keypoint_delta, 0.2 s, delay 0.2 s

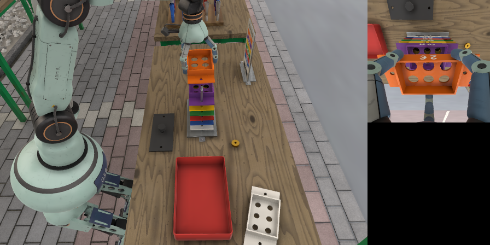R 8 541 792, 0 100 0, 51 0 86, 108, tips 0 -60 147, 50 25 148, -60 36 147. Base. Camera 823, -4 73 68, 100 5 0

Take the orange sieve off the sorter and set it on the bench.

R449502560507501511492501487t500508500i490500500m518488502 B500500500
